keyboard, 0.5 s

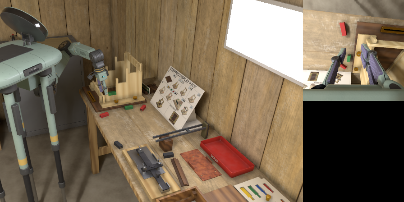R -274 887 1733, 14 99 8, -50 0 87, 42. Base. Camera 1051, 2 48 88, 100 -4 0

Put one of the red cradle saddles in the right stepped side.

> a3 f74 s53 q5
